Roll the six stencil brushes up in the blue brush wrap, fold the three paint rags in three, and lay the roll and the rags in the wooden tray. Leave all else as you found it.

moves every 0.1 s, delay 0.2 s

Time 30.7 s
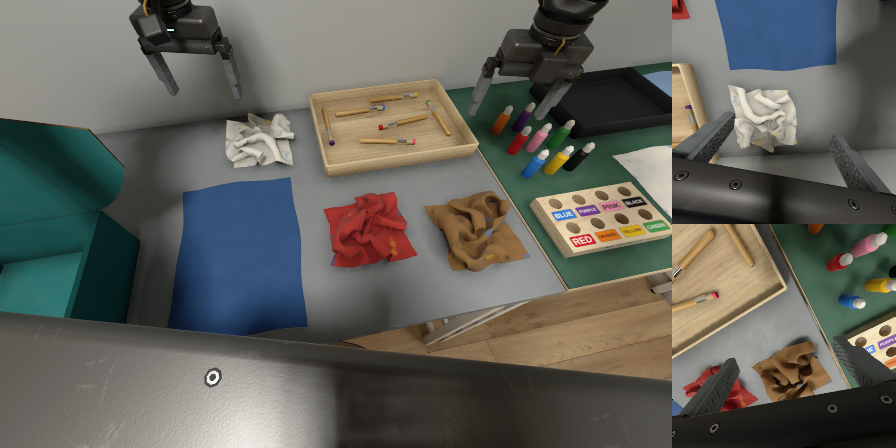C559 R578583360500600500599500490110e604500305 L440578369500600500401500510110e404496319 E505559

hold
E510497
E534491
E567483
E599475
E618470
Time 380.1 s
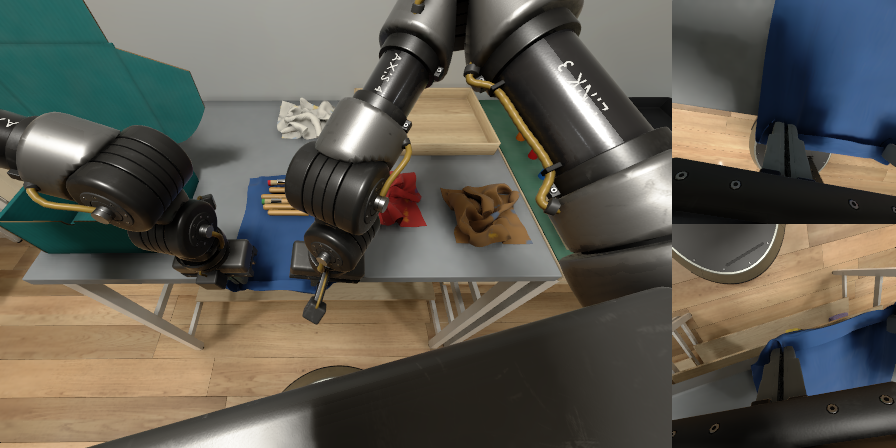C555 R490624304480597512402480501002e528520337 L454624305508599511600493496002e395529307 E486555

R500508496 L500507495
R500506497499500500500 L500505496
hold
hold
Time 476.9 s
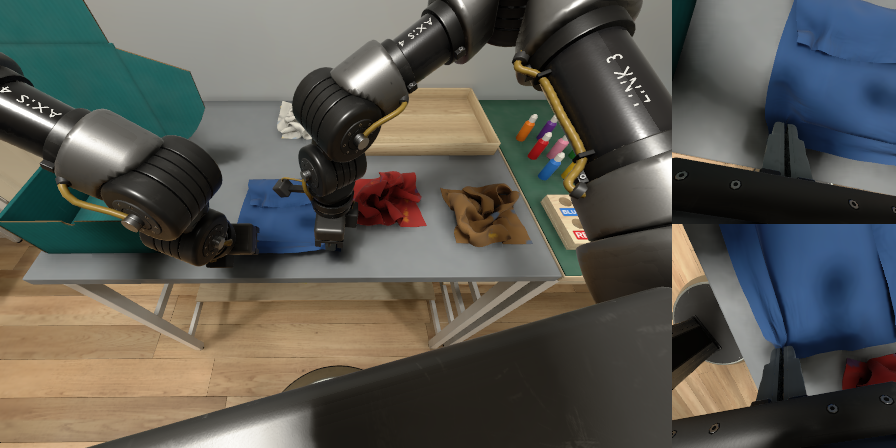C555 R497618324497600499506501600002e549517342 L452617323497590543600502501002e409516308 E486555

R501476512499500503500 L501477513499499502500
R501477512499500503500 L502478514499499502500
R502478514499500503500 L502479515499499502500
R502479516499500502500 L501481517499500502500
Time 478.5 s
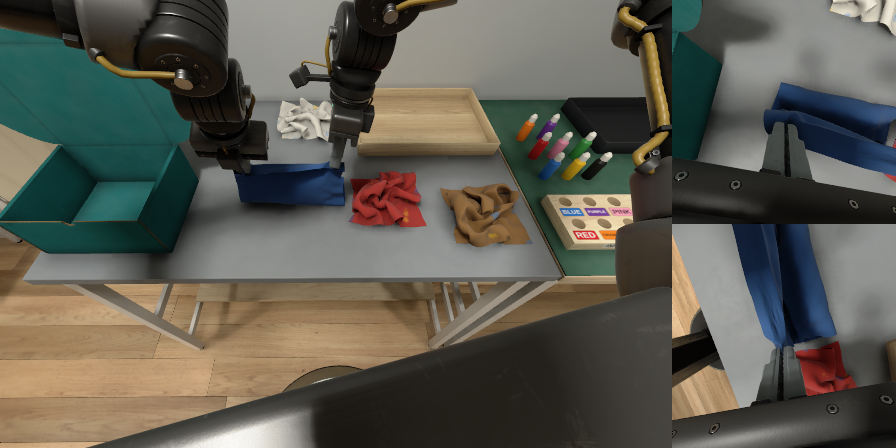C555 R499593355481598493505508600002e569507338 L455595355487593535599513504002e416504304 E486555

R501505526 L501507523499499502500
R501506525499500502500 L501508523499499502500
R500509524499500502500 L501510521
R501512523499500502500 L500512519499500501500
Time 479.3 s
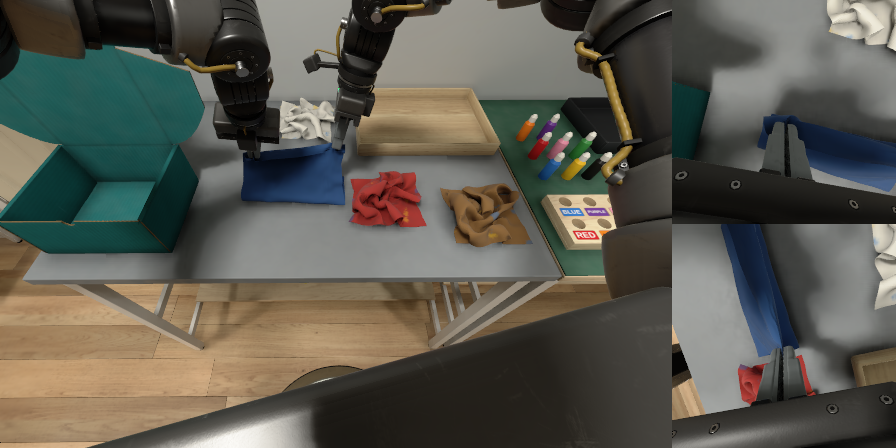C555 R500601375475596489505512599002e564516342 L455603371482594531598517505002e427515311 E486555

R499521515499500500500e485513504 L500518511499500500500
R499522513498501500500 L500519509498500500500
R500521510 L499518507
R500520508499500500500 L500516505499500500500
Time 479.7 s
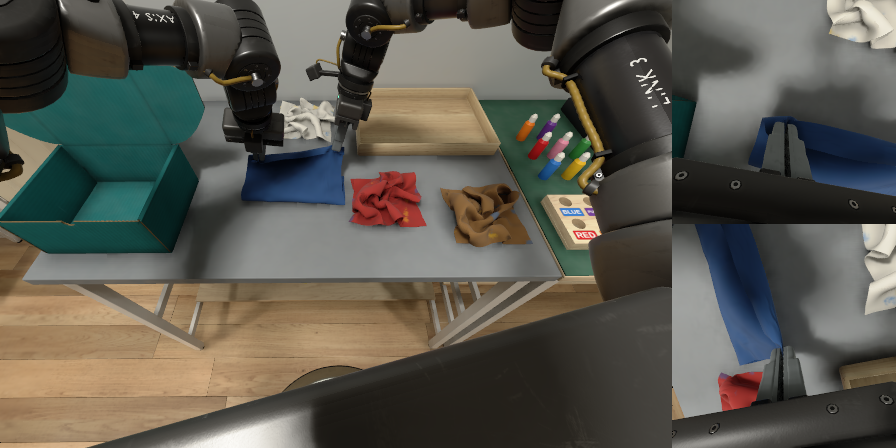C555 R500609382475596487505514599002e558522344 L455610376483594529598517505002e431521313 E486555

R500519505499500500500 L500515503499500500500
R500518503499500500500 L500513501
R500516501498500500500 L499513500499500500500
R500514500498500500500 L500512500499500500500
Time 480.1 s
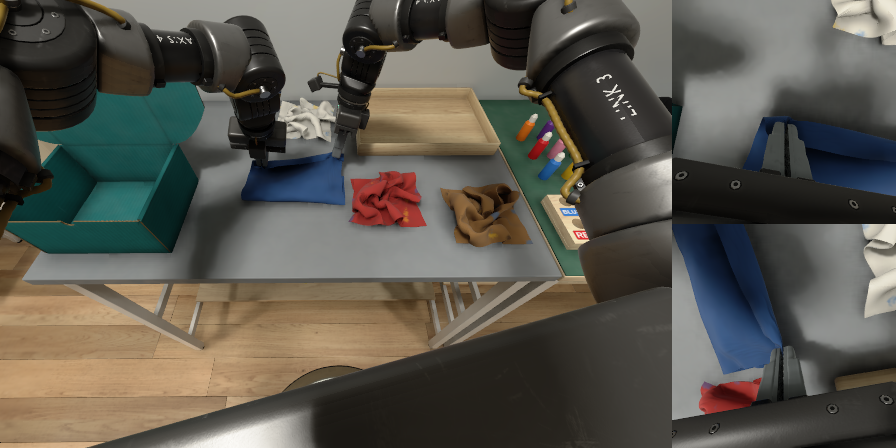C555 R500617384475596486506516599002e555528345 L455617378483595527598517505002e433526315 E486555

R500512498498500500500 L500510500
R500510498498500500500 L500509498499500500500
R500507498498500500500 L500507498
R500505498498500500500 L500506499
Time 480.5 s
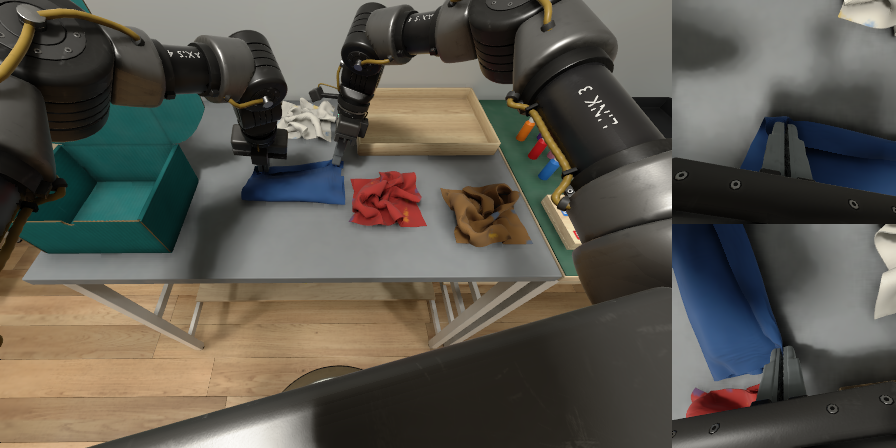C555 R500622384475595483506519598002e554532346 L455621378483595526598517505002e433530315 E486555

hold
hold
hold
hold
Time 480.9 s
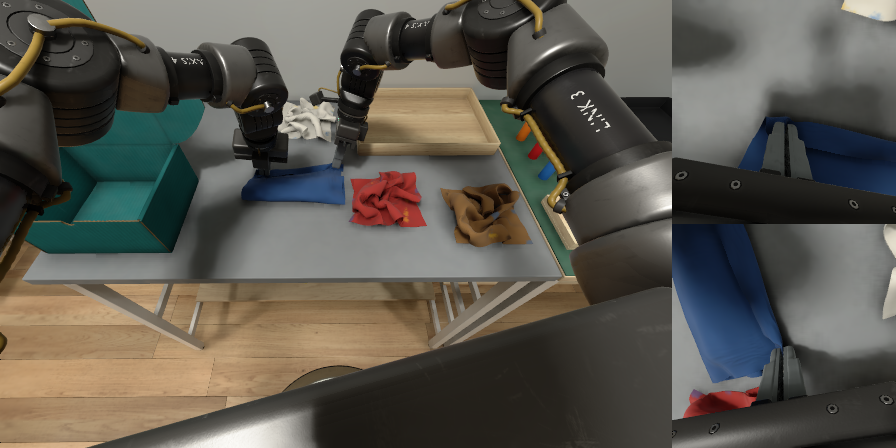C555 R500623383475595481506521598002e553534346 L455623378483595525599517505002e434531316 E486555

R500500500
R500500500498500501500 L500500500499500501500
R501500500496500501500 L500500500498500501500
R501500500494500501500 L500500500496500501500
R501500500492500501500 L500500500495500500500
R500500500490500502500 L500500500494500501500
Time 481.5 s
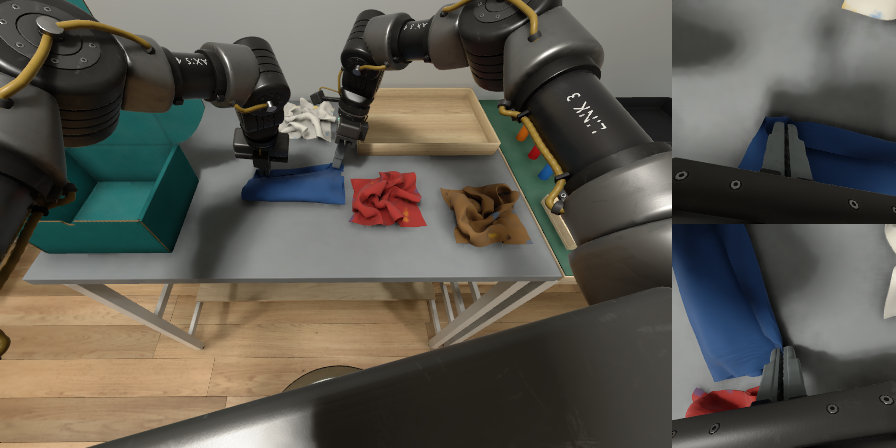C555 R500623383474594477505525597002e551535346 L455623378482596523598518504002e436531316 E486555

R500500501490501502500 L500500500493500501500
R500500501491501502500 L500500500494500501500
R501500501492501501500 L500499500495500501500
R500499500495500501500
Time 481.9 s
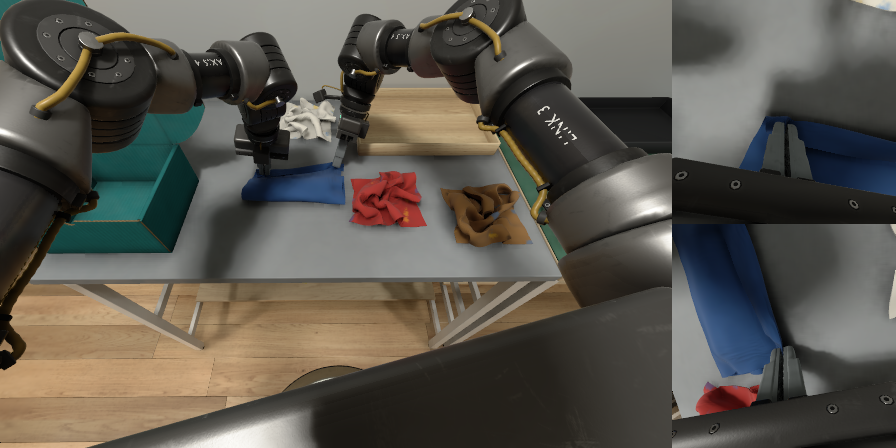C555 R500623384471589465505538592002e544540346 L456623378481597514598519502002e442534316 E486555

hold
hold
hold
R501500500500500500516 L500500500500500500522
hold
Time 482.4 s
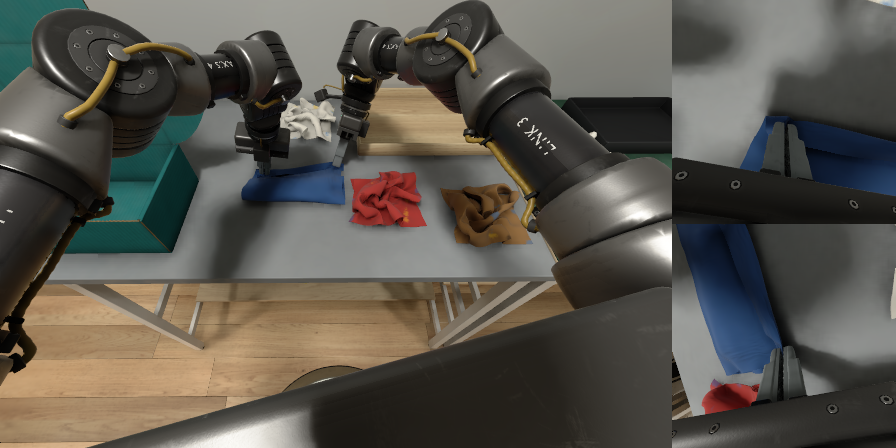C555 R500623384470587461505542591002e541542345 L455623378480597512598519502002e444535316 E486555

L500500500
hold
hold
hold
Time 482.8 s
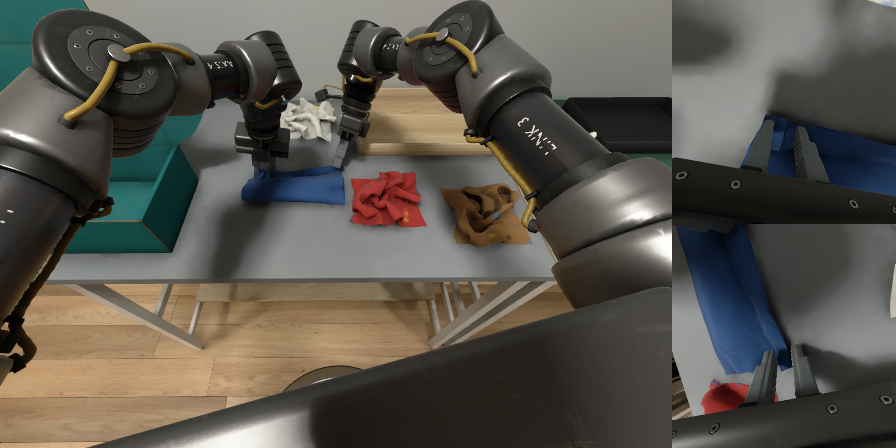C555 R500623384470587461505542591018e541542345 L455623378480597512598519502024e444535316 E486555

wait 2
R500496501 L500497500
R501491502502500499500 L501491500502500500500
R503483504504500499500 L502482501504500500500
R505475505506500499500 L502473501506499500500
R506473502508499498500 L503472491505497499500e479476496
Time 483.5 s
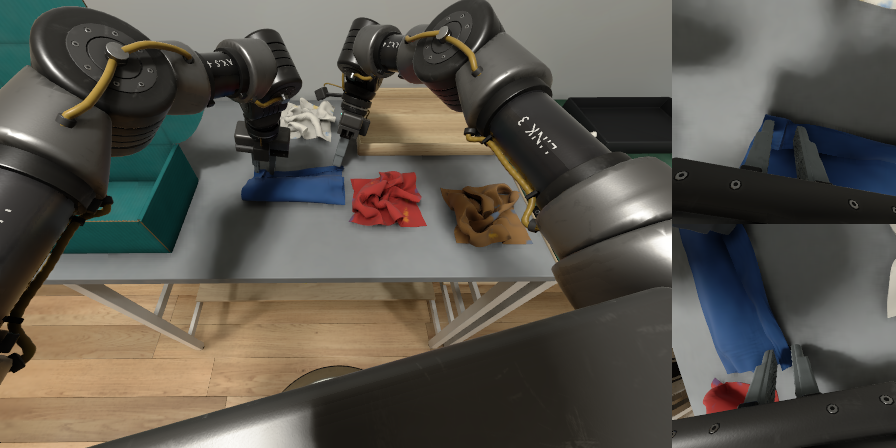C555 R500621384471588462505541591018e542539345 L456621378480597513598519502024e443532315 E486555

R506478493511497497500 L505477474502494497500e471477496
R504485489510497497500 L504486471500494497500
R502492492 L502493482499496498500
hold
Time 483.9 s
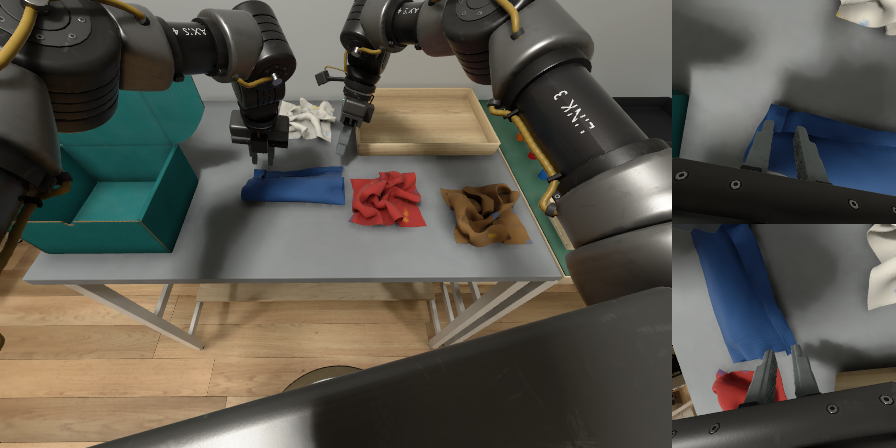C555 R503612384474593473504529596018e552527345 L457611372482597518598517508024e433523314 E486555

hold
R500501501500500500500
hold
hold
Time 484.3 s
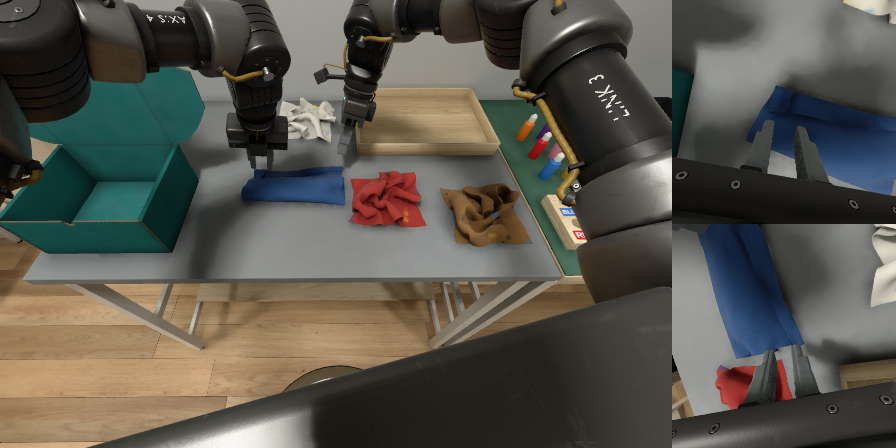C555 R503611383475594475504526596018e553527344 L458610369482597516598516511024e433523313 E486555

R500499499
hold
R501499495502499499540 L501499491500497499540
R503496487507498497540 L504495473499492497540e487487496
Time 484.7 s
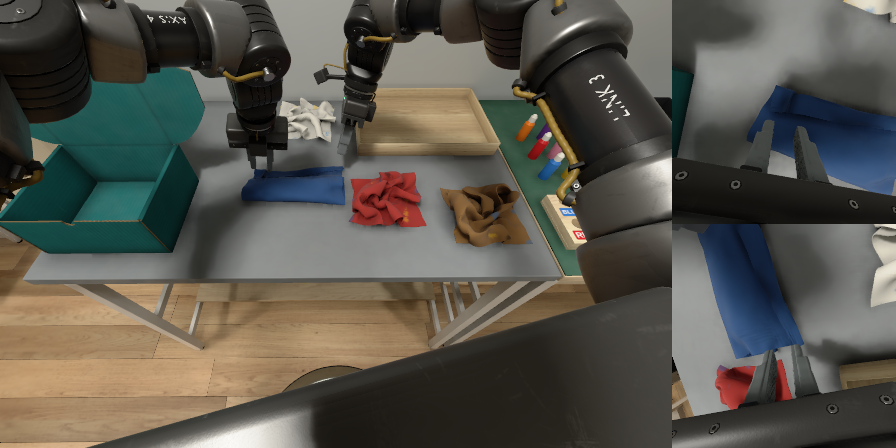C555 R503611383475594476504526596018e554526345 L458610369482597516598516511024e433523314 E486555

R503494483509498497540 L504494467498487496540e486485495
R502495486508498498540 L502495475499484496540e490489496
R501499491504499498540 L500499488500482496539e494493497
R500501494502499499540 L498501494500481496500e496495498
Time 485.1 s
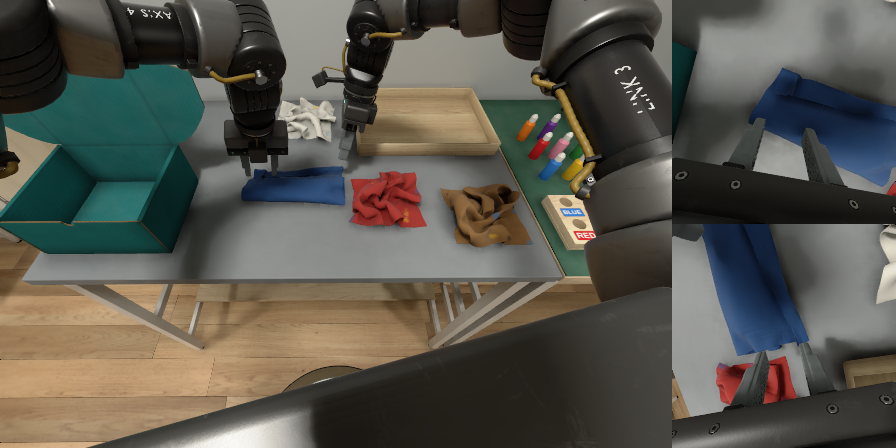C555 R504609378478596483502517598051e561522344 L459608361484598513597513523058e428518312 E486555

R500501494502499499527 L497501495500481497500
R500500493503499499500 L498499494501482497500
R500499491503499499500 L499499494501482497500
R500500492502499499500 L498500494500482497500e495499499
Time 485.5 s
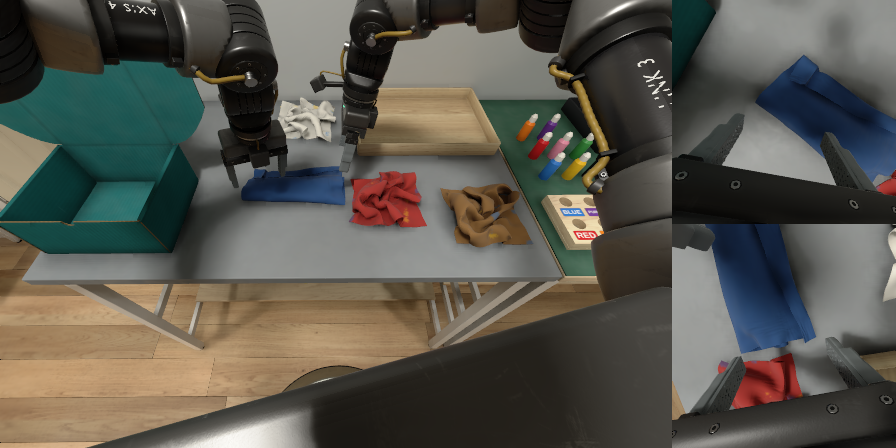C555 R504609375480597487501513599099e563521343 L458608357486599510588508547090e426517311 E486555

R500501493502499499500 L498501494500481497500e497496498
R500501493502499499500 L499500495500481497500
R501500493502499499500 L499499494500481497500
R500499493502499499500 L499499494500482497500e493501500
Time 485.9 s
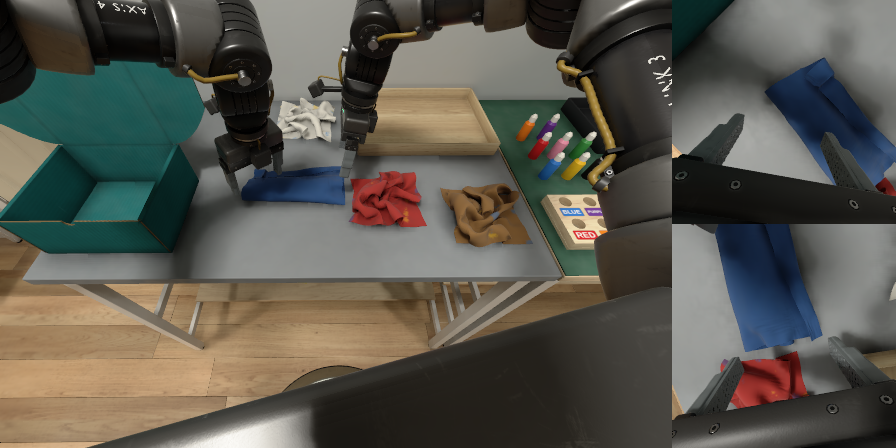C555 R504609372482598490500510600099e565520343 L457608355488599507573504568090e424517311 E486555

R500500493503499499500 L498500495500482498500e496498499
R500501493503499499500 L498501496500482498500e497496498
R500502493502500498500 L497502499500482498500
R498503494502500497500 L495504506500482498500
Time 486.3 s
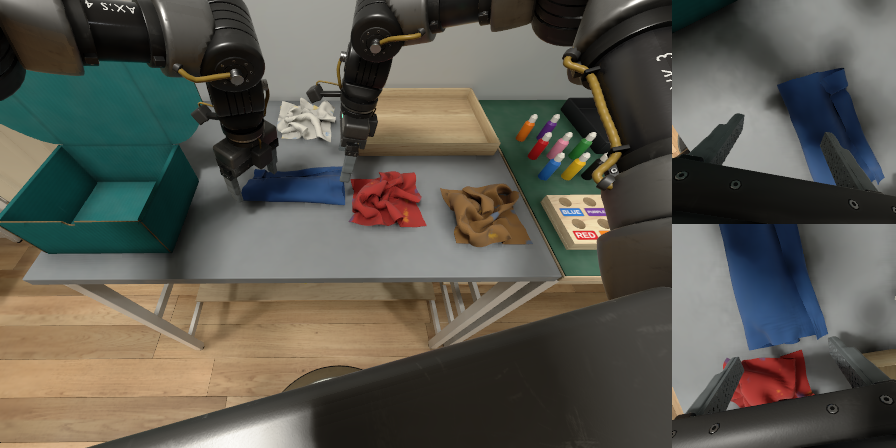C555 R504610369483598494499506600099e566519343 L457609353490599504553502585090e422517311 E486555

R496504494502500496500 L492506511500482498500
R495505495502500496500 L492507513500482498500
R497505495502500497500 L493506512500484498500
R498505495501500497500 L495505511500486499500
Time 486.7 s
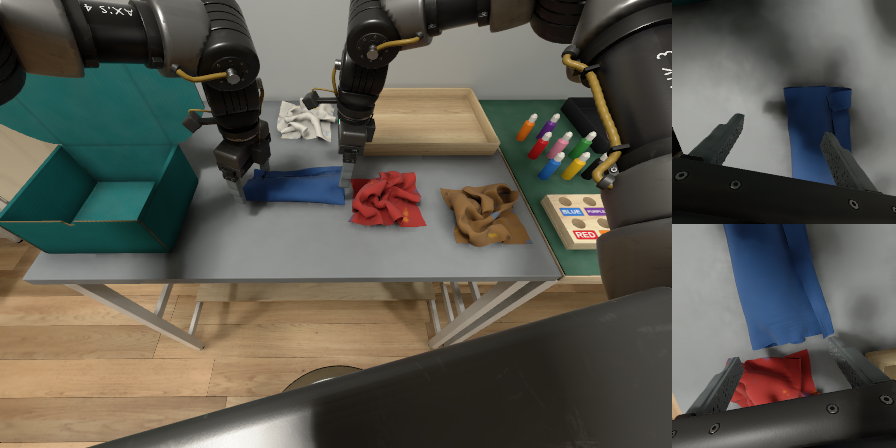C555 R503611367488599496499503600099e563518343 L455610356492600502530500595090e421520312 E486555

R498504495501500497500 L495505509500488499500
R497503496501500497500 L495504509500489499500
R497503497501500498500 L495504508500490499500
R498502498501500498500e493497499 L497503506500492500500
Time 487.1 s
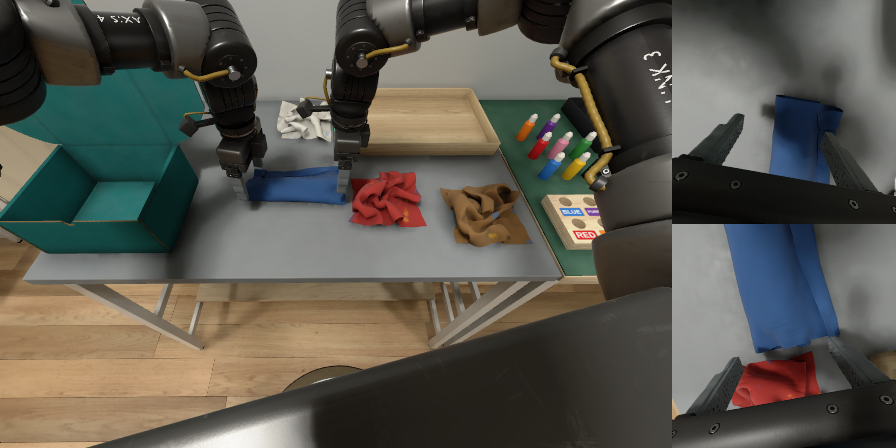C555 R502613365492600498499502600099e559519343 L452612360494600500511500599090e421524313 E486555

R499502498e495497499 L498503505500494500500
R499501498 L499501504500495500500
L499501502
L499500501500498500500
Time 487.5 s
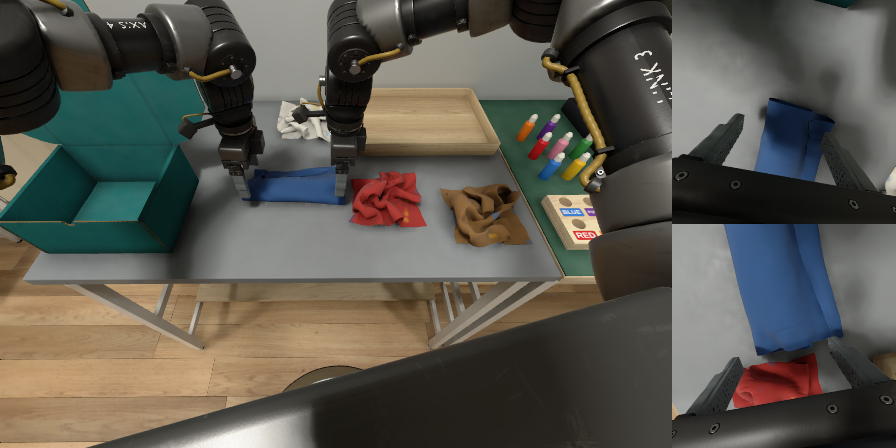C555 R501614364494600499499501600099e557518343 L451614363494600500501500600090e423526314 E486555

hold
hold
hold
hold
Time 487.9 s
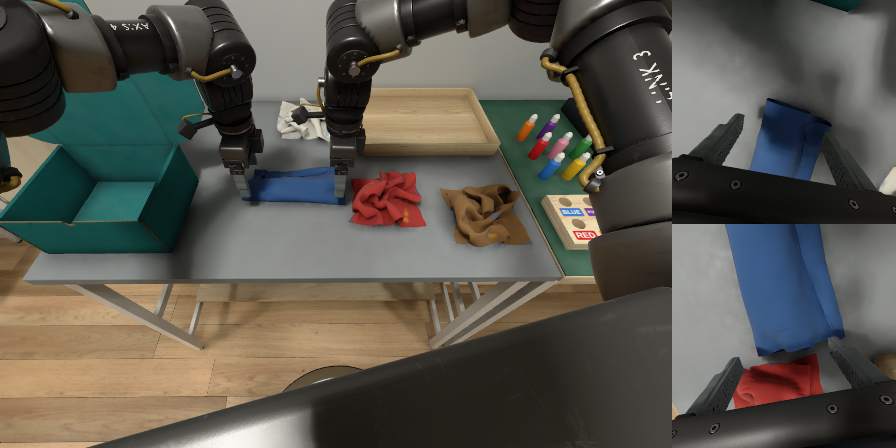C555 R501614364494600499499501600099e557518343 L451614363494600499498501600090e423526314 E486555

R500505500501499499496 L500505500501500500483
R500510499 L501510500501500499500
R499514499 L501514500501501499500
R499514500500500499500 L500515500501501499500
R500514500 L500514500
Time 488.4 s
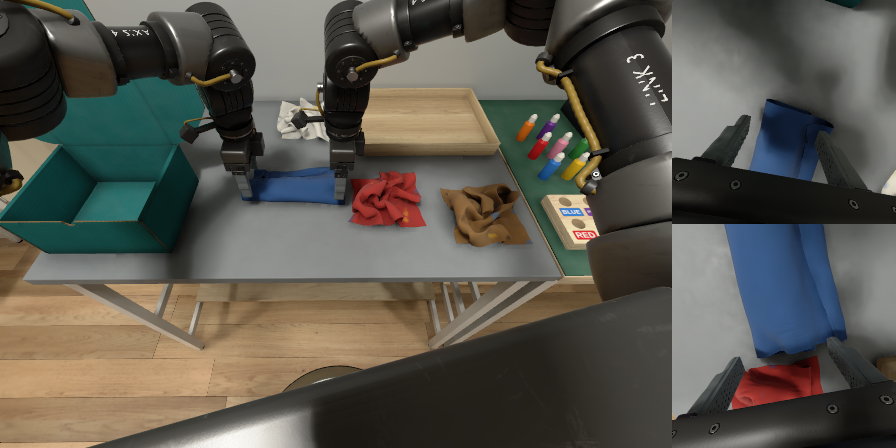C555 R501617364495600500498500600095e556520343 L451617363495600500498500600073e422529314 E486555

R500512500501500499500 L500512500501500499500
R500511500 L500510500
R500510499 L500509500
R500508500 L500508500501500500500
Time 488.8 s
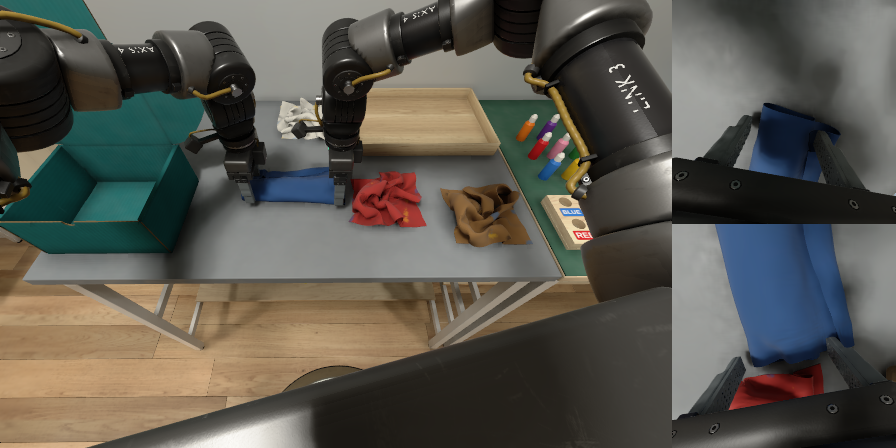C555 R501622364496600501498499600095e554524344 L451622363496600501499498600073e420532315 E486555

R499506500 L500507500
R499505500501500499500 L500505500
R499504499 L500504500
hold
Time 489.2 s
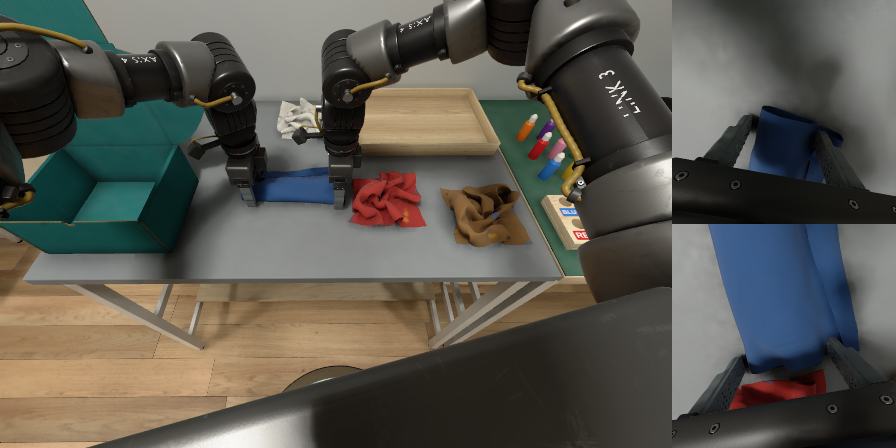C555 R501625364497600501498499600095e554526345 L451625363496600502499498600073e420534315 E486555

L500501500501500500500
hold
R500500500
hold
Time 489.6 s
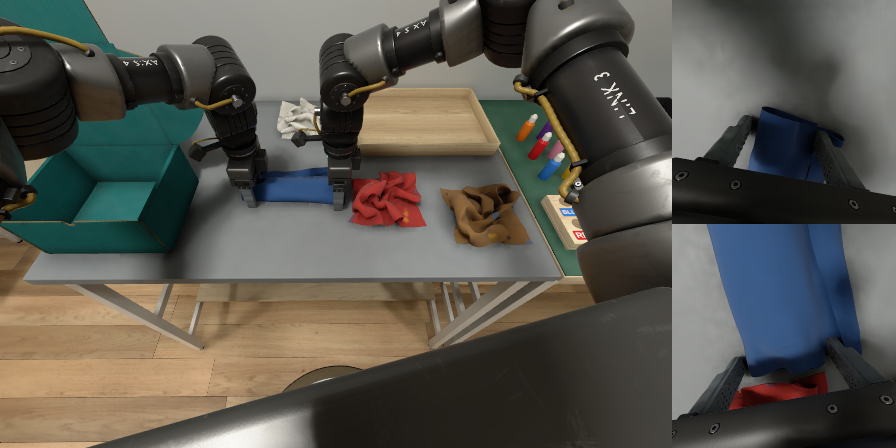C555 R500626364497600502498498600095e553526345 L451626363496600503499497600073e419534315 E486555

R500500500500500500496 L500500500499500500496
hold
hold
L501500499500500500496
hold
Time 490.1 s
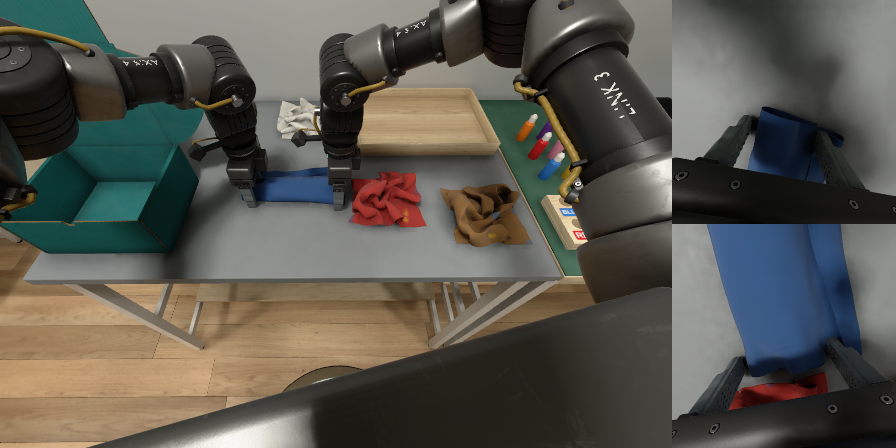C555 R500626364497600502498498600095e553526345 L451626363496600503499497600069e420534315 E486555

L500500500500500500496
R499500500499500500496 L500501500
L501501500499500500496
R499500500500500500496
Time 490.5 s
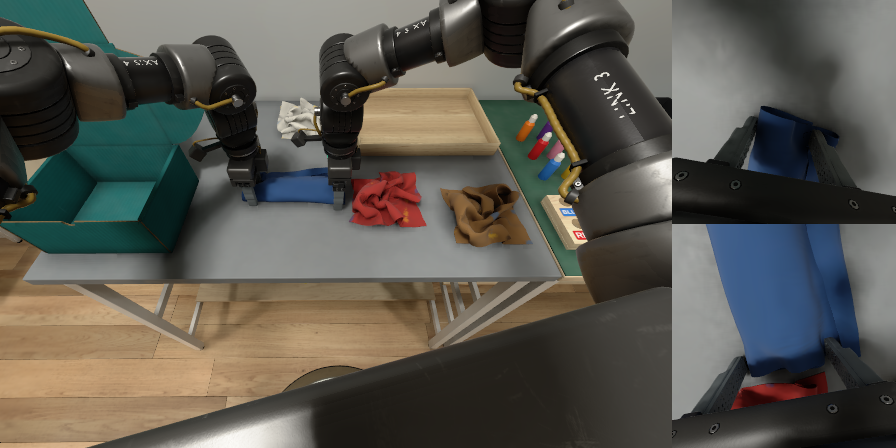C555 R500626364497600502498498600087e553526345 L451626363496600503499497600061e420534315 E486555

L500500500499500500496
R500500500500500500496
L500500500500500500496
R500500500499500500496
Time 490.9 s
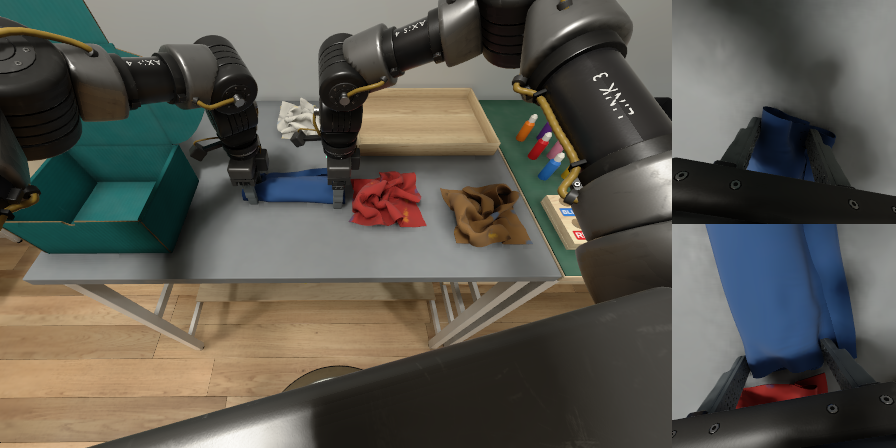C555 R500626364497600501498499600079e553526345 L451626363496600502499498600053e421535315 E486555

L501501500499500500496
R500500500500500500496
R499500500 L501501499499500500496
R499500500500500500496
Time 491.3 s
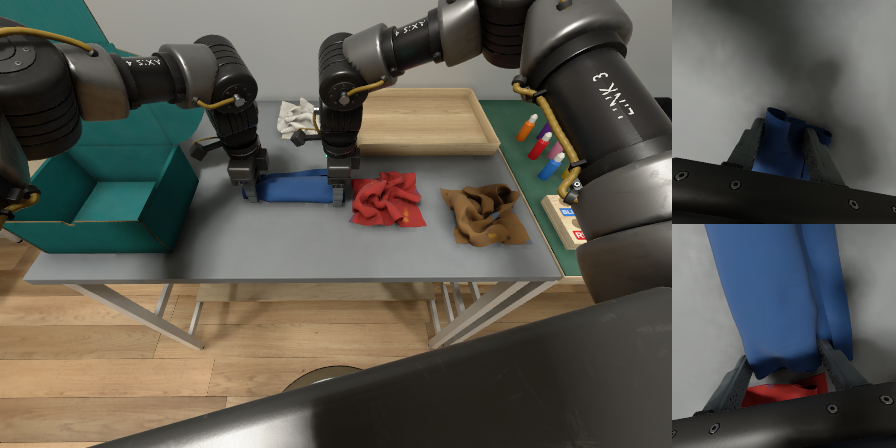C555 R500626364497600501498499600071e553526345 L452626363496600501499499600046e421535315 E486555

L501501499500500500496
R500500500500500500496
L501501500499500500496
R500500500500500500496
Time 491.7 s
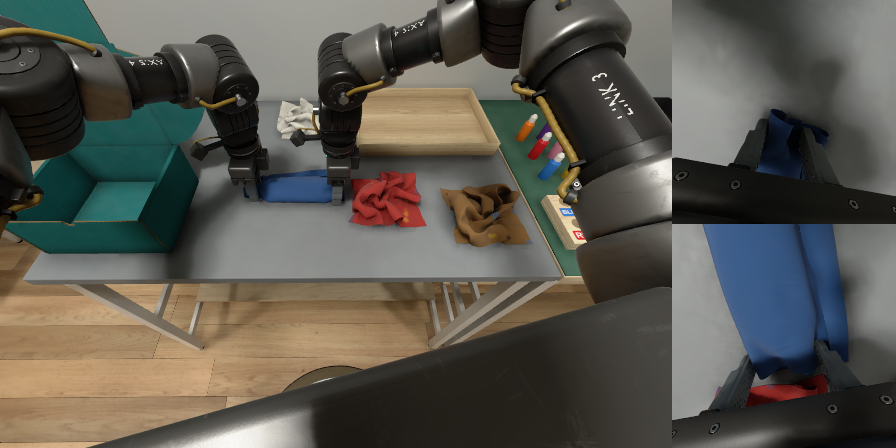C555 R500626364497600501498499600063e553526345 L452626363496600501499499600038e421535315 E486555

L501501500499500500496
R499500500499500500496
L500501499500500500496
R499500500500500500496
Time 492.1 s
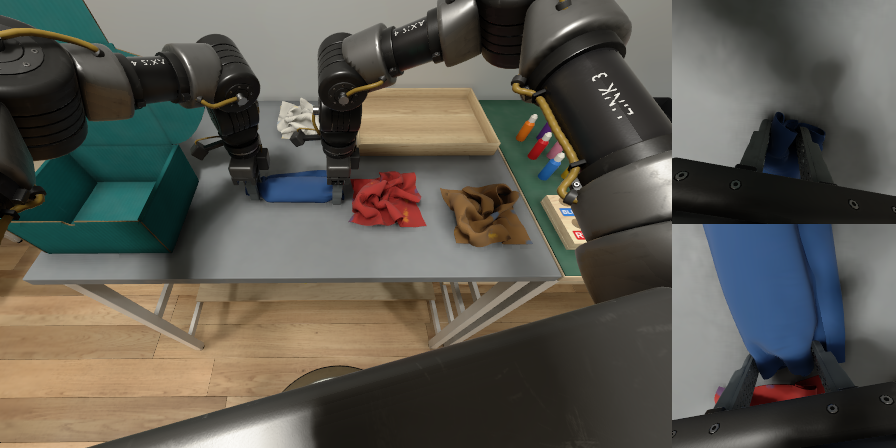C555 R500626364497600501498499600055e552526345 L452626363496600500498499600030e422535315 E486555

L500501500500500500496
R500500499500500500496
L500501500499500500496
R500500500500500500496
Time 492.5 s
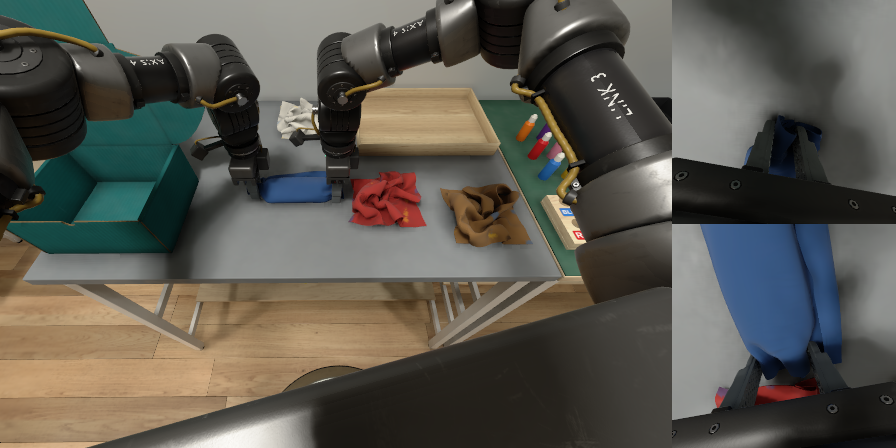C555 R500626364497600500498500600048e552526345 L452626363496600501498499600023e422535315 E486555

L500501500500501500496
R500500500500500500496
L500501499500500500496
R500500500500500500496
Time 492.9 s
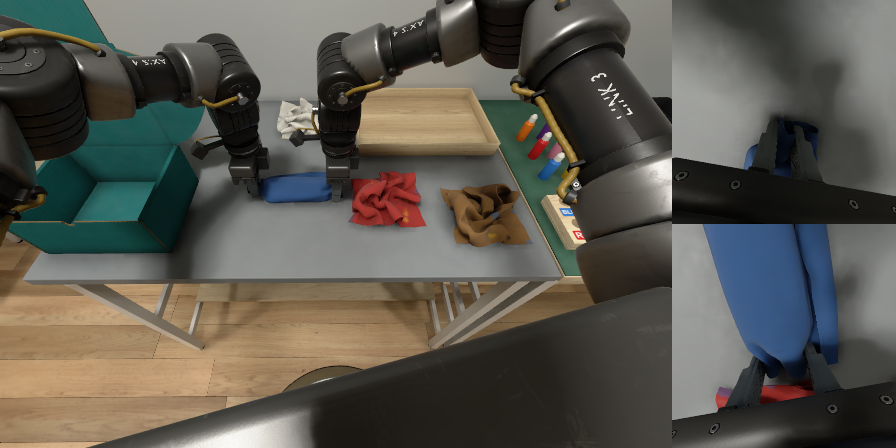C555 R499626364497600500498500600040e552526345 L452626363496600500499500600016e422535315 E486555

L500501500500500500497
R500500500500500500496
L500501500500500500497
R500500500500500500496
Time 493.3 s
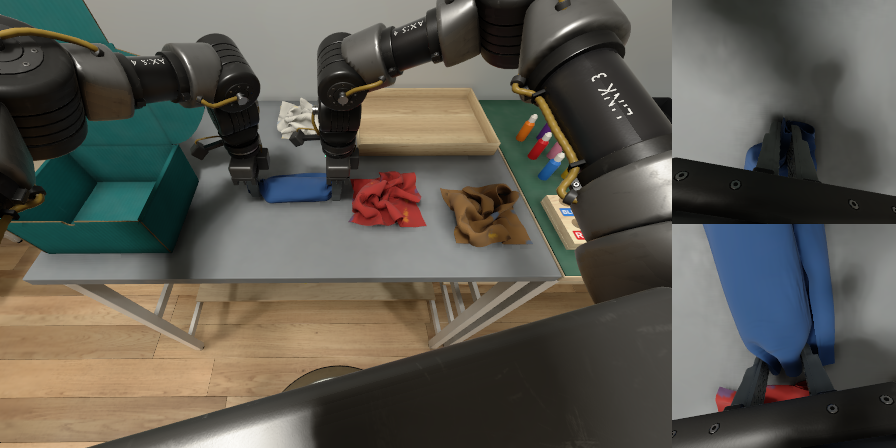C555 R500626364497600500498500600032e552526345 L452625363496600500498499600010e422535315 E486555

hold
R500500500500500500496
hold
R500501500500500500496
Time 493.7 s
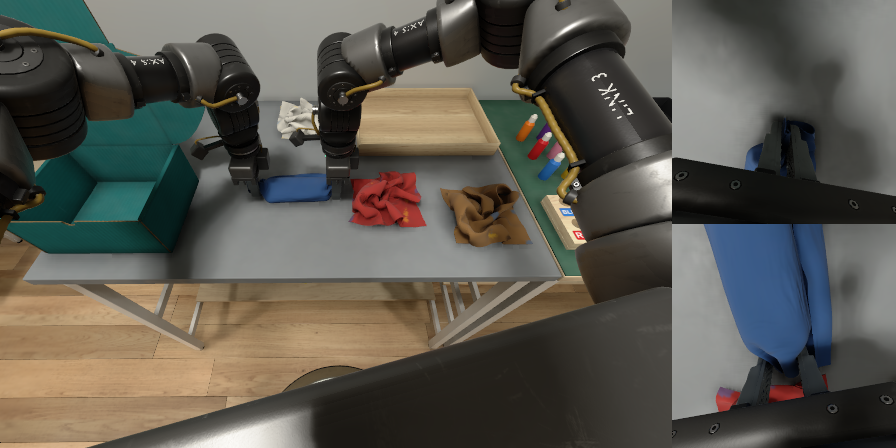C555 R500626364497600500498499600025e552526345 L452625363496600500498500600008e422535315 E486555

hold
R501501500500500500496
hold
R500500501500500500496
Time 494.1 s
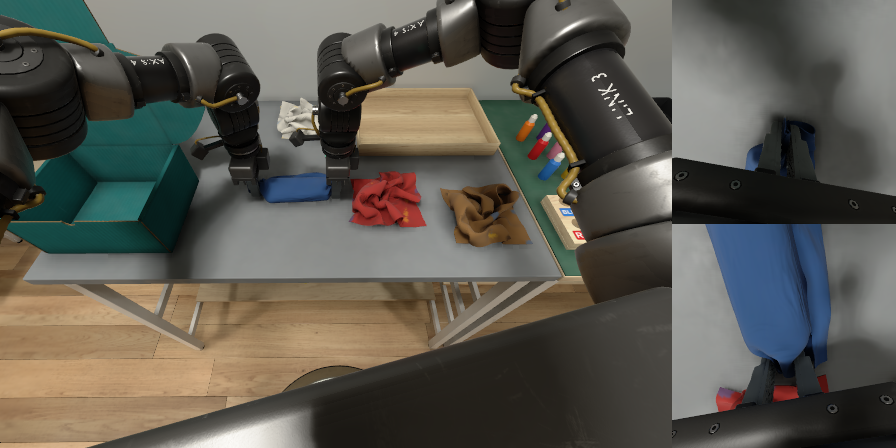C555 R499626364497600501498499600018e553526345 L452625363497600500498499600008e422535315 E486555

R500500501
R500500500499500500496
hold
R501501500500500500497
